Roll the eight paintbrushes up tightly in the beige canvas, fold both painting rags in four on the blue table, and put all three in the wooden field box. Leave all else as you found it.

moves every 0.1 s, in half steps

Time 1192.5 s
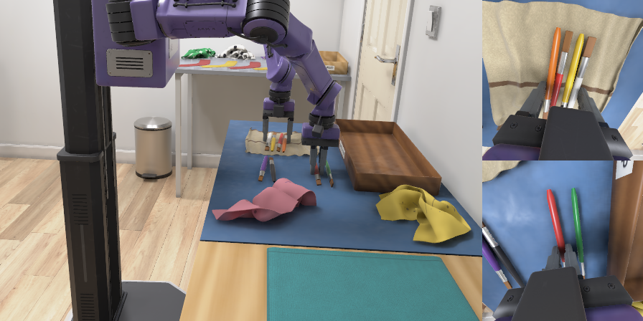C519 R554619575500600500600500494013e512514521 L532618640500600500401500511064e505493679

hold
hold
L500500500500500500496
hold
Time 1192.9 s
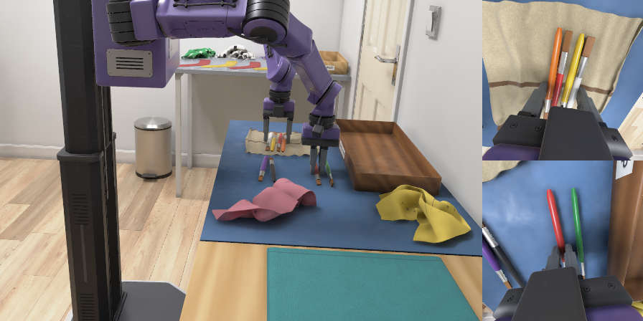C519 R554619575500600500600500494013e512514521 L532618640500600500401500511060e505493679

L500500500500500500497
hold
L500500500500500500496
hold
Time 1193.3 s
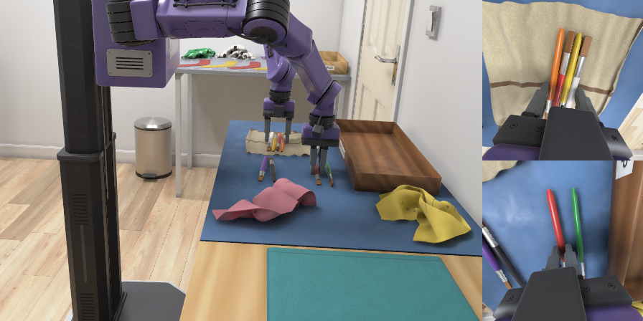C519 R554619575500600500600500494013e512514521 L532618640500600500401500511053e505493679

hold
hold
hold
hold
hold
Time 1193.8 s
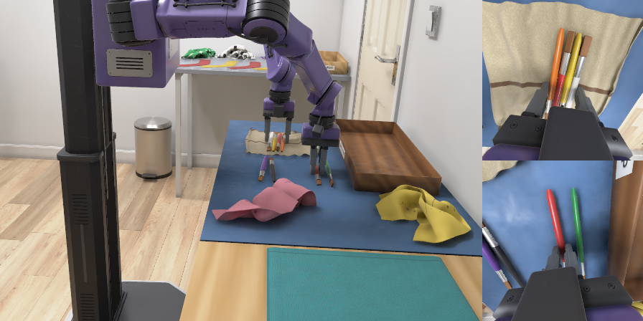C519 R554619575500600500600500494013e512514521 L532618640500600500401500511053e505493679

R500496500 L498498501500500500508
R498492501
R498486504 L498492501
R497480508 L500484503
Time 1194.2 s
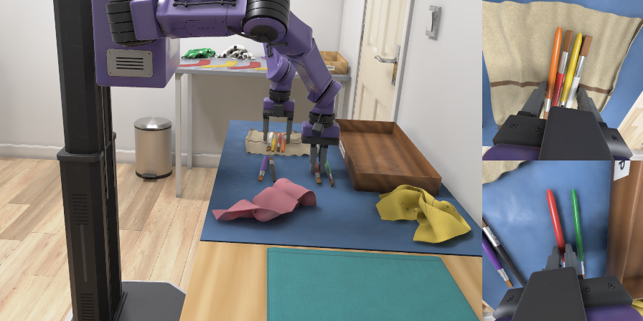C519 R554617575500600500600500494013e512513521 L532617640500600500401500511061e505493679

R495474515 L498472513497500500500
R491470523 L497464524497500500503
R489470533500502500500 L493464541
R487472543 L492468552497500500500
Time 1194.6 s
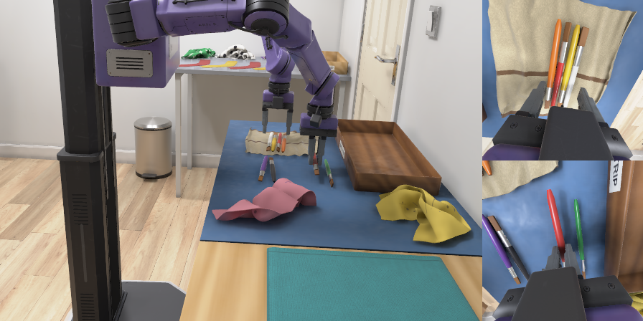C519 R553613578500600500600500493013e512510522 L531612644500600499401500511064e502489684

R484476549 L490476559
R484478551e504490529 L490484562496500501500e464496566
R483482554e503494531 L490490562e464500563
R485486553e503496531 L490494565498500501503
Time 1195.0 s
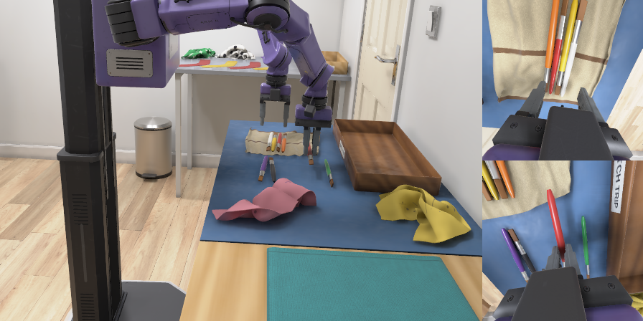C519 R550609586500600500600500493013e512508527 L530609654500600496401500510064e496487694

R483488554500502500500e503494537 L490496565498500501500
R483490554e503498537 L491498566
R483490554e502496538 L490502565497500500500
R483492554e502500538 L490506565497500500500
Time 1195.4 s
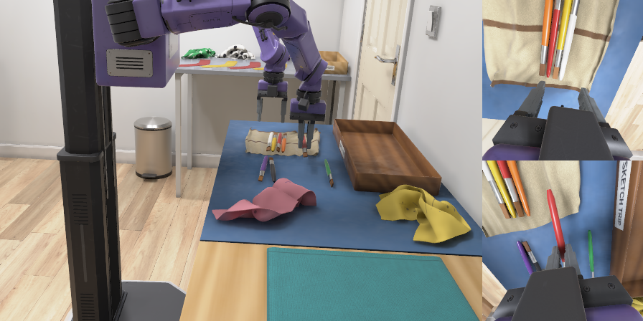C519 R547607597500600500600500492013e513507534 L528608666500600495401500511067e489488703

R483492554e500500537 L490508562497500500500
R483494554e500502540 L492510558497500500503
R482496555e500504543 L496508544
R483498554e499506541 L498508531
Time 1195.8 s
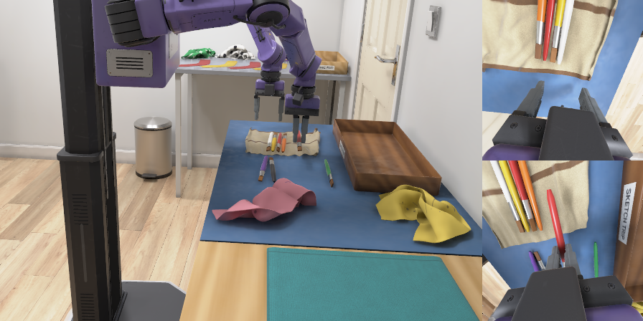C519 R544606606500600500600500492013e513507541 L526610675500600493401501511070e483490711

R483500554500502500500e497506542
R483502554e496506544 L501502507
R482502555e496510544
R482502555e494510542
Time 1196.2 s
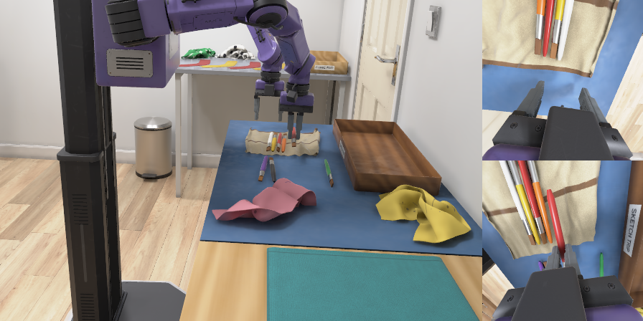C519 R541607615500600500600500491013e512509548 L526610677500600493401501511070e483491712

R482504555e493512541
R483506554e493516543
R483510554502502499500
R483510554
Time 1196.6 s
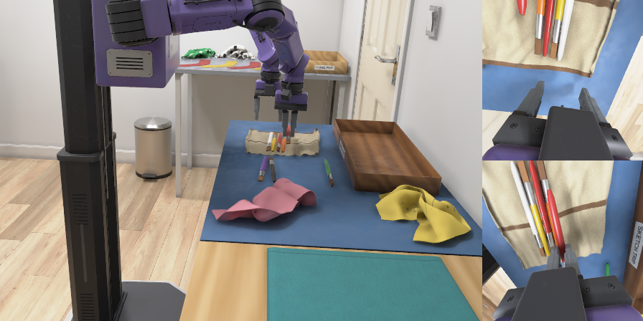C519 R538608625500600500600500491013e511512556 L526610677500600493401501511070e483491712

R485512553
R484516551
R487520546
R489522539
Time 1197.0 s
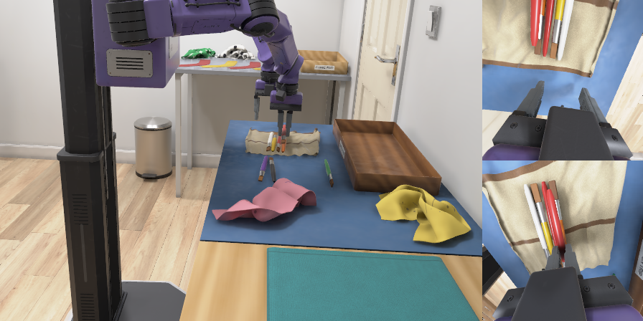C519 R536610633500600500600500490013e509515563 L526610677500600493401501511070e483491712

R492524528500502500500e491530526
R494522518e495530515
R496518511e497528505
R500512506e500524497
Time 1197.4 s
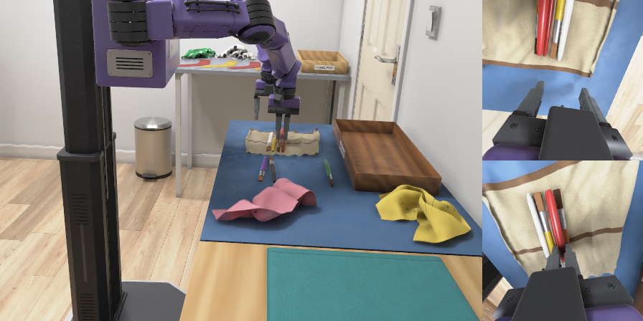C519 R535614636500600500599500489013e507520567 L526610677500600493401501511070e483491712

hold
R500504500
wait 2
R500500500500500500510
R500500500500500500503
R499500498500500500506
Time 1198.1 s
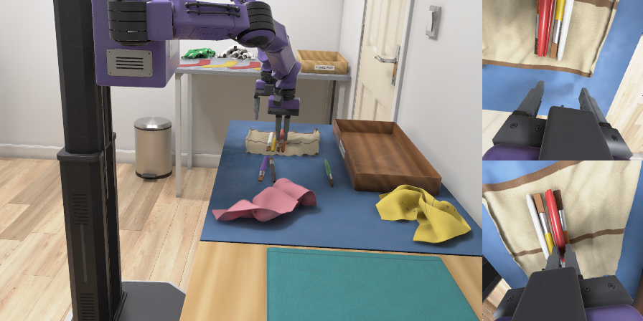C519 R535615637500600500599500489013e507522567 L526610677500600493401501511070e483491712

hold
hold
hold
hold
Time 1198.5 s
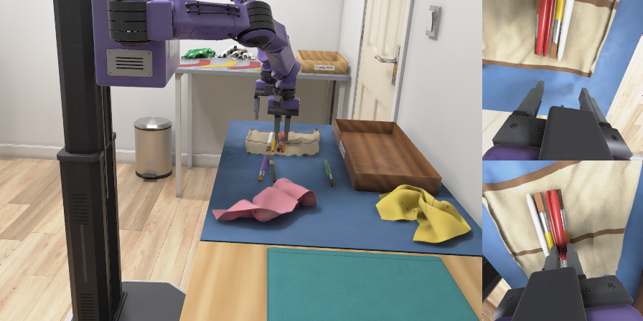C519 R535615636500600500599500489019e507522566 L526610677500600493401501511070e483491712

hold
R500496500
R502490499
R499480493500498500500
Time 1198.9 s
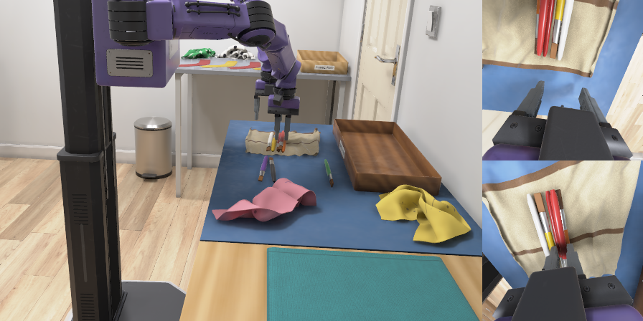C519 R535614636500600500599500489019e508522566 L526610677500600493401501511070e483491712

R497470481
R494466466500496500500
R491464447
R489468433500496500500e517452435
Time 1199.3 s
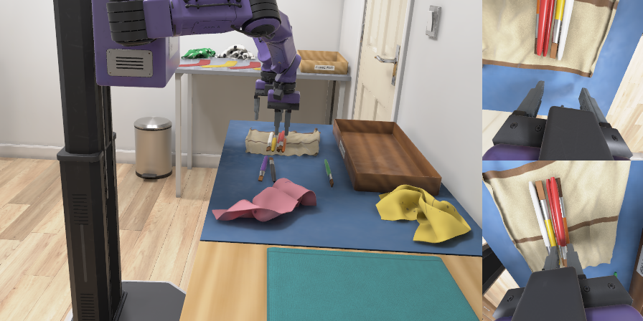C519 R534608630501600500600500491019e510515561 L526610677500600493401501511070e483491712

R487474424e516458430
R486482420498496501500e512464426
R484486418498496501500e508466427
R484492418e505470429
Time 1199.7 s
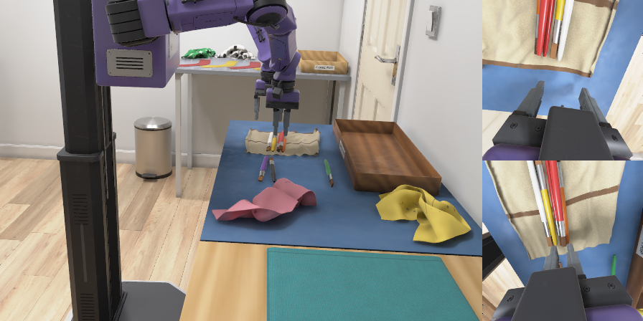C519 R532605617501600500600499493019e512508548 L526610677500600493401501511070e483491712

R486494417e501470428
R486498417498498501500e499478429
R487500415498496501500
R486502417
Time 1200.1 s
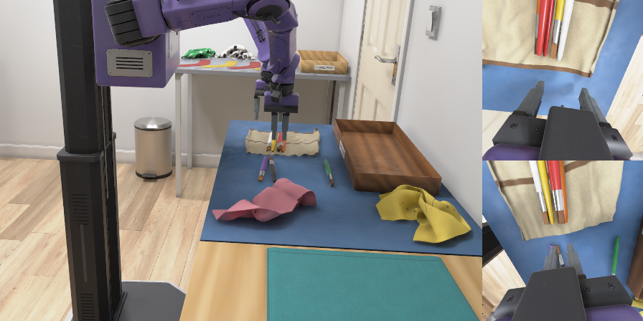C519 R530605603500600500600500495019e512504536 L526610677500600493401501511070e483491712

R486502417
R486504417500498500500
R486506417500496500500e485488428
R486510417500496500503e485498431
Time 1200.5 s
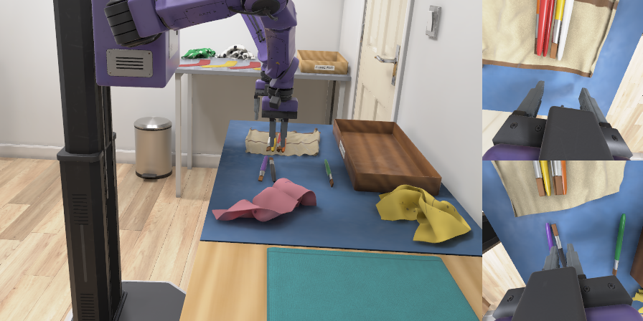C519 R528605589501600501600499497019e510501525 L526610677500600493401501511070e483491712

R487512418e482498431
R487514418498498501500e480500435
R487516421498496501500e479502436
R489518427
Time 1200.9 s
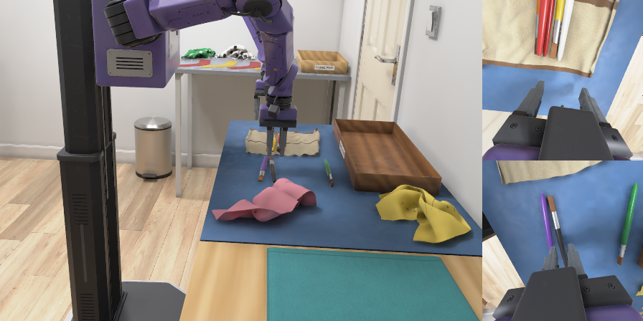C519 R526608575500600500600500499022e507501513 L526610677500600493401501511070e483491712

R490520437
R492518451500498500500
R495516467
R497510481500498500500
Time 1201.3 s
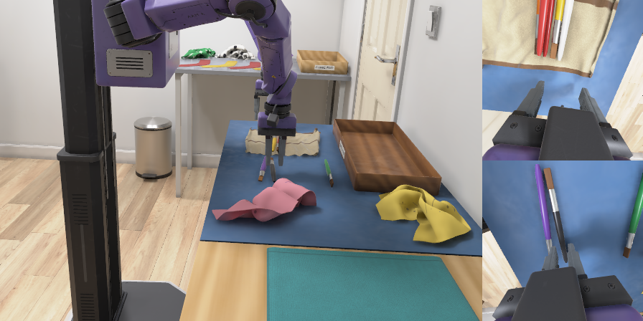C519 R525611567500600501600500500022e505502506 L526610677500600493401501511070e483491712

hold
R500502497
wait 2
R500504500
R500508500
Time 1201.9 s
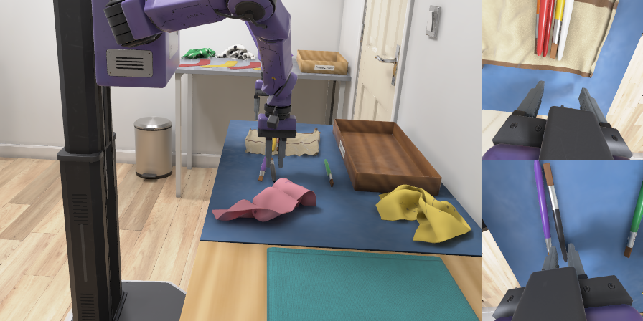C519 R525611566500600500600500500022e504502506 L526610677500600493401501511070e483491712

R500514500
R500516500500502500500
R500520500
R501520502
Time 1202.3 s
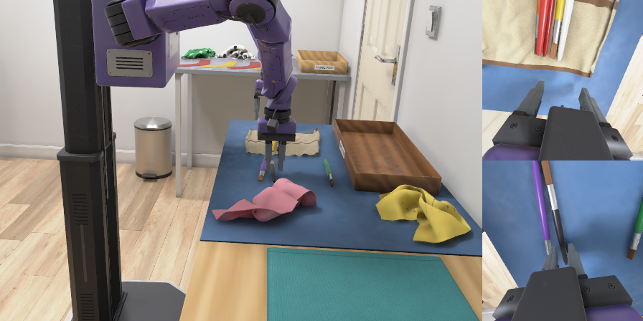C519 R525614566500600500600500499022e505503506 L526610677500600493401501511070e483491712

R501520502
R500520500500502500500e505518503
R500518500
R500514500
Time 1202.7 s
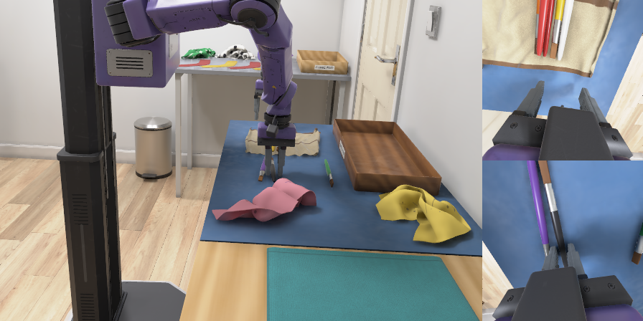C519 R525618567500600500600500499022e506506507 L526610677500600493401501511070e483491712

hold
R500504500
hold
R500500500500500500496
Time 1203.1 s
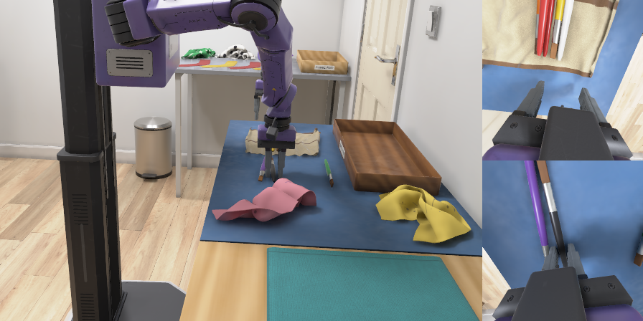C519 R525619567500600500600500498022e507507508 L526610677500600493401501511070e483491712

hold
R500500500500500500496
hold
R500500500500500500496
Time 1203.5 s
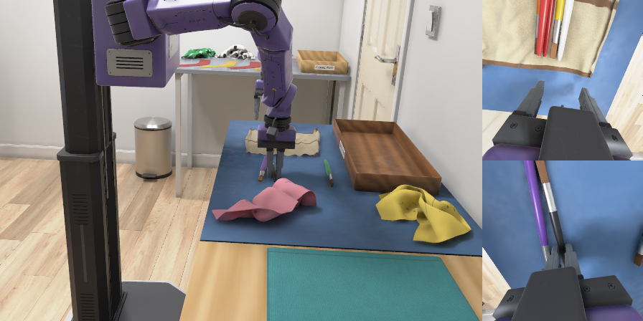C519 R525619567500600500600500498014e507507508 L526610677500600493401501511070e483491712

hold
R500500500500500500496
hold
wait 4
R500496500
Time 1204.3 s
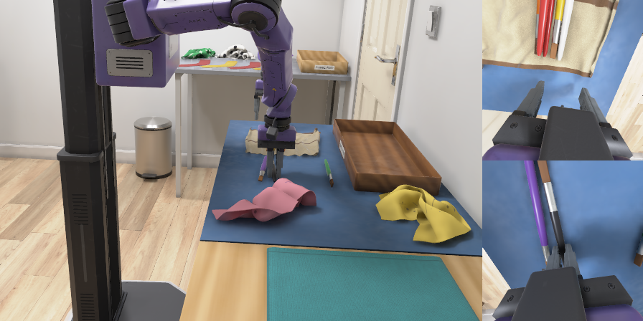C519 R525619567500600500600500498012e507507508 L526610677500600493401501511070e483491712

R500490500
R500482503
R499476508500502500500
R500470521
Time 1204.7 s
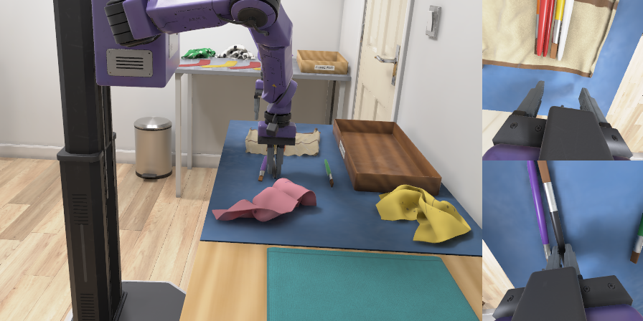C519 R525616567500600500600500498012e506505507 L526610677500600493401501511070e483491712

R499468533500502500500
R501468544500502500500
R502472551e510490533
R503476556500502500500e512492538
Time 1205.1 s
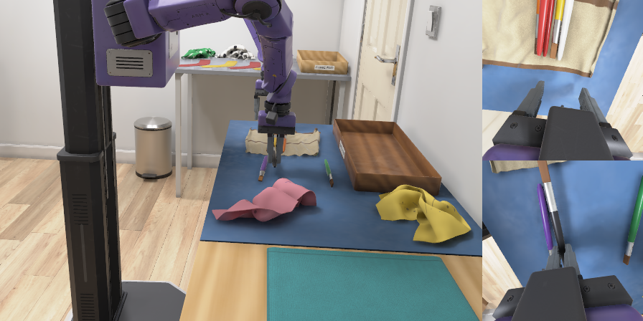C519 R525611575500600500600500497012e507502512 L526610677500600493401501511070e483491712

R503480558500502500500e513496542
R502482560e514498546
R502484560500502500500e514500549
R503488561e512502548
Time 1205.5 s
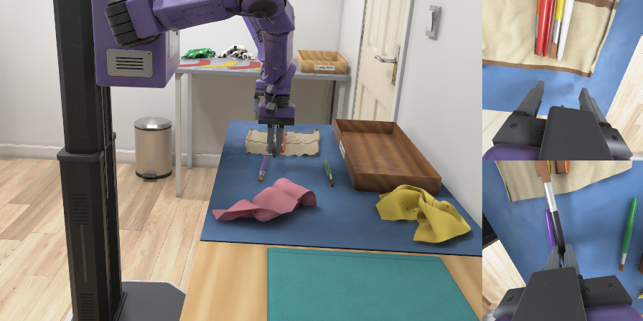C519 R525608585500600500600500495012e509501519 L526610677500600493401501511070e483491712

R503492561500502500500e512504550
R503492561502502499500e511506549
R501494562e509506550
R500496561502502499500e508508549
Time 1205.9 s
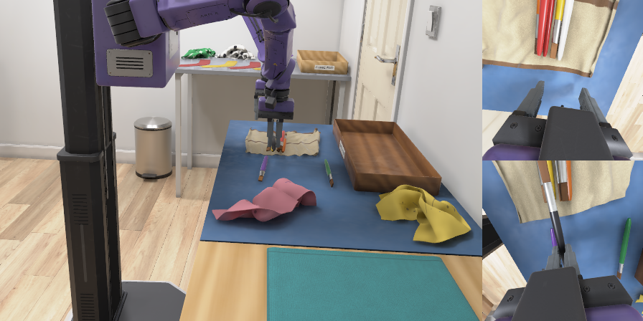C519 R526607594500600500600500495012e511502528 L526610677500600493401501511070e483491712

R501498562
R503498561500502500500
R503500561
R501502562501502502500
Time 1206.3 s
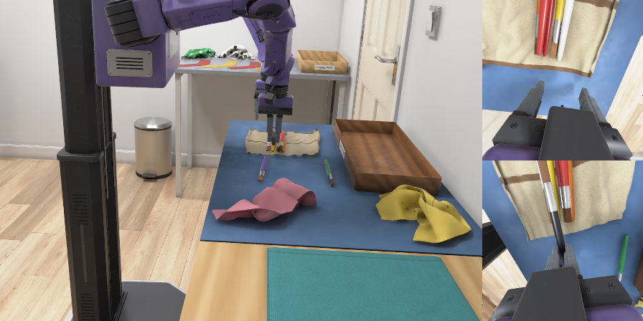C519 R526606604500600500600500493012e512504537 L526610677500600493401501511070e483491712

R501504562
R503506561502502499500e501520550
R502508560502502499500e501526552
R502512560e499530551
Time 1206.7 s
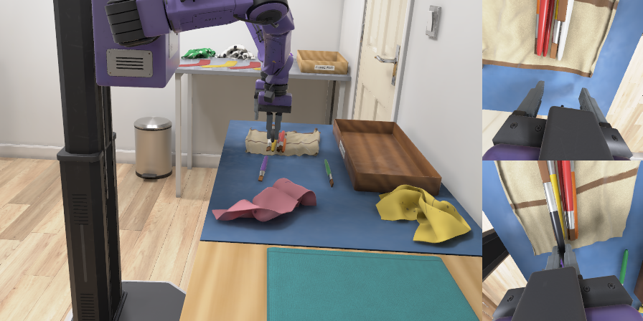C519 R526608616500600500600500492012e512507546 L526610677500600493401501511070e483491712

R503516558500502500500
R502520554500504500500
R502524548
R502526538
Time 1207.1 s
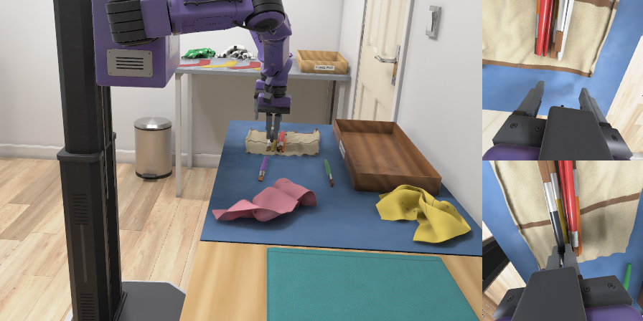C519 R527611625500600500600500490012e511512554 L526610677500600493401501511070e483491712

R501524526502502499500
R500520516
R501514507
hold
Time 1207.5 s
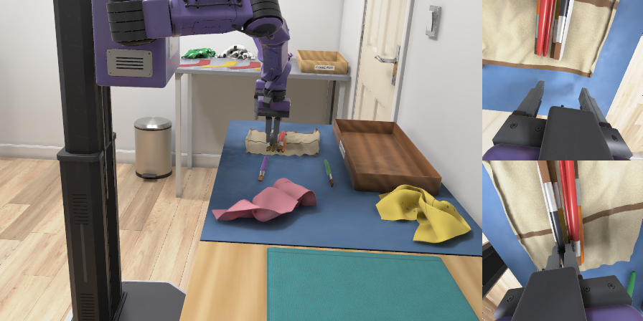C519 R527614628500600500599500490012e510515558 L526610677500600493401501511070e483491712

R500504500
hold
hold
hold
R500500500500500500510
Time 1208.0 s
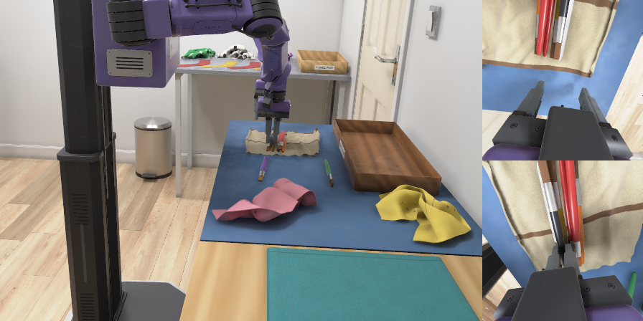C519 R527615628500600500599500490012e510515558 L526610677500600493401501511070e483491712

R500500500500500500503
R500500500500500500496
hold
R499498498
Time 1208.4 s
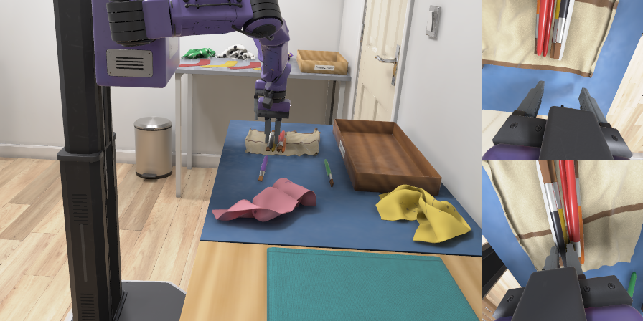C519 R527615628500600500599500490018e510515558 L526610677500600493401501511070e483491712

R499494498
R500486497
R498476491
R496468483e504476478
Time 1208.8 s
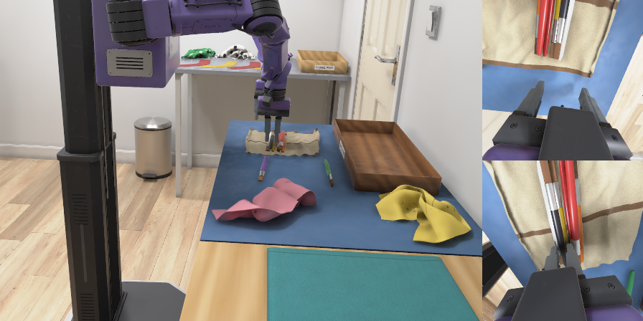C519 R527613628500600500599500490018e510514558 L526610677500600493401501511070e483491712

R494464468e505466464
R490464455e506464455
R490470445e505464448
R487476440e504466444
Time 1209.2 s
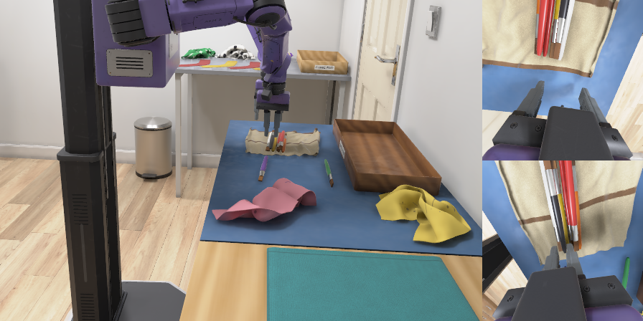C519 R525607621500600501599500490018e511508551 L526610677500600493401501511070e483491712

R486484435e503472442
R486488432498500501503
R486494432
R488496431
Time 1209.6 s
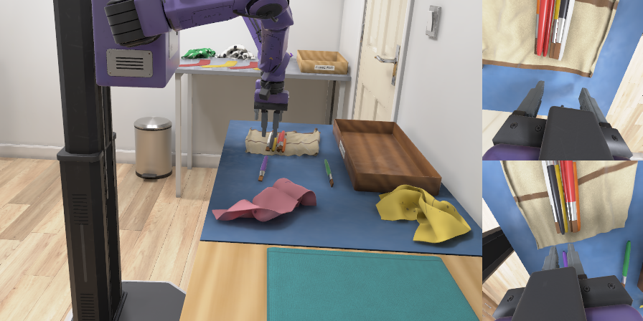C519 R524605612500600501599500490021e512503541 L526610677500600493401501511070e483491712

R486500432
R488502434e495486446
R488506434e494490444
R489508433e492492446
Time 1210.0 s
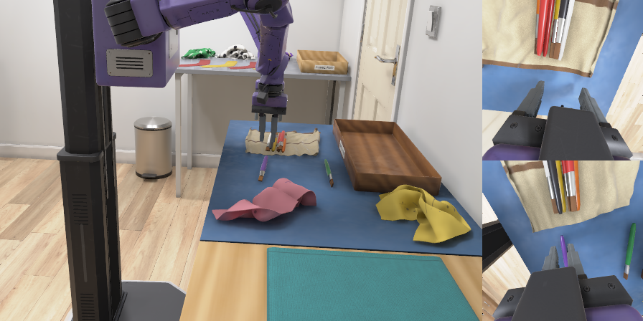C519 R521605599500600500599500490021e511500532 L526610677500600493401501511070e483491712

R489510433e491494447
R488512434500500500503
R488516434
R489518435
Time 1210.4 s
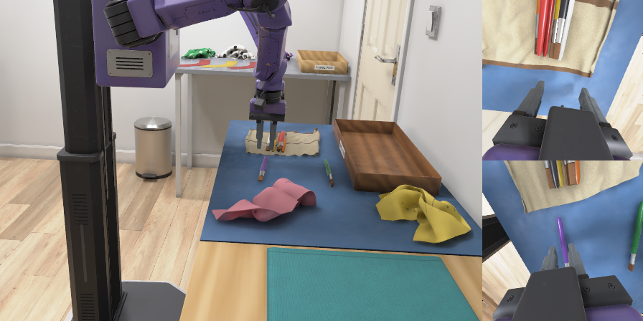C519 R519607588500600501599500490024e509499523 L526610677500600493401501510070e482491712

R493520443
R493520453e493506464
R495518467e496512474
R497514479
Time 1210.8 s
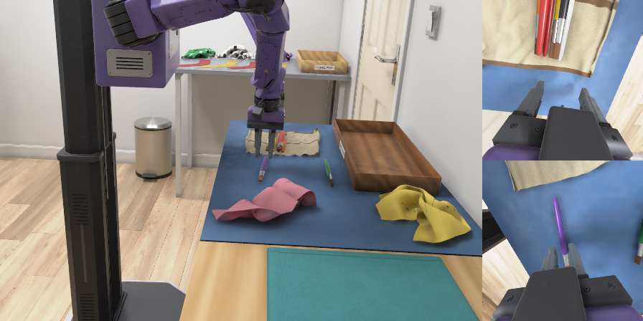C519 R518610579500600501599500490024e508500516 L526610677500600493401501511070e483491712

R498508489
hold
hold
hold
R500504500
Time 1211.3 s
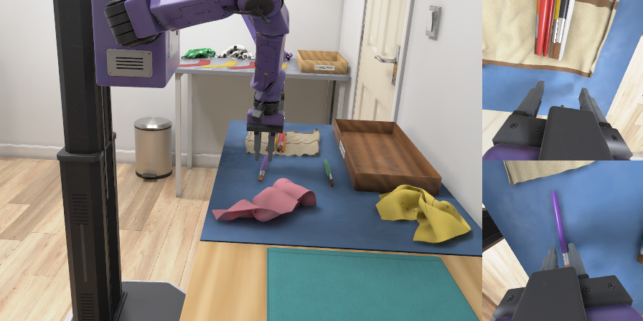C519 R518611577500600500599500490024e508500515 L526610677500600493401501511070e483491712

R500506500
R500512500500502500500
R500516500
R500520500500504500500
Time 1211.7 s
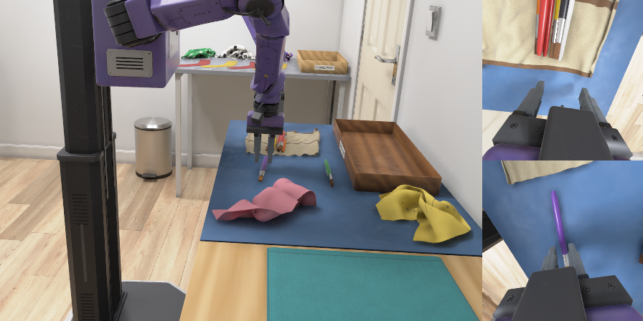C519 R518613578500600500599500489024e508501516 L526610677500600493401501511070e483491712

R502522499
R502522499
R500520500500502500500
R500518500
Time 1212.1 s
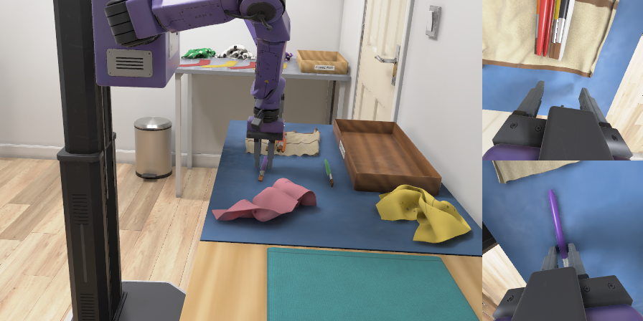C519 R518616577500600500599500488024e509504517 L526610677500600493401501511070e483491712

R500514500500502500500
hold
hold
hold
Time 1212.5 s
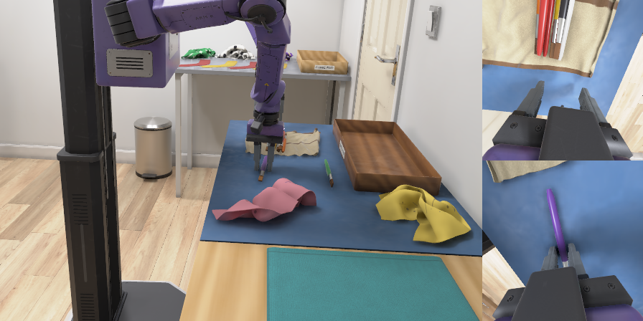C519 R518619577500600500599500487024e510505518 L526610677500600493401501511070e483491712

R500500500500500500494
hold
R500500500500500500496
hold
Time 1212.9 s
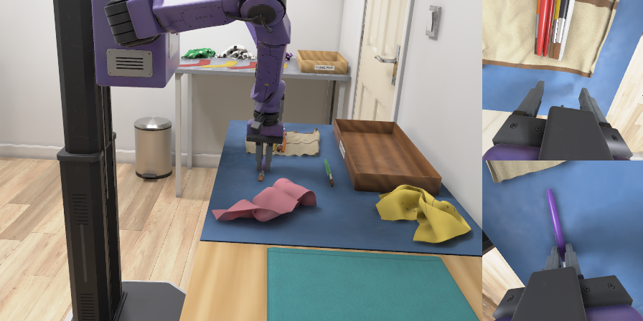C519 R518619577500600500599500487014e510505518 L526610677500600493401501511070e483491712

R500500500500500500495
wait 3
R500500500500500500496
hold
hold
R498496501
R498490501
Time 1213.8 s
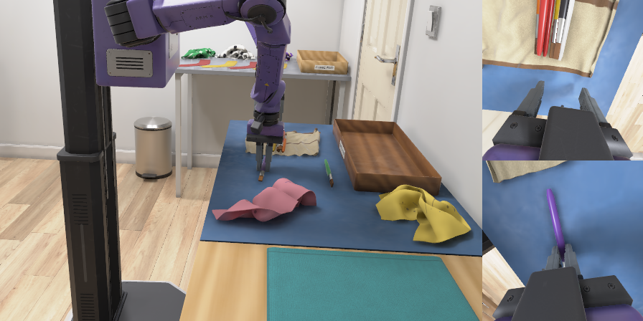C519 R518619577500600500599500487013e510505518 L526610677500600493401501511070e483491712

R500482503
R502474506
R505468514e496484498
R505464524e498484507
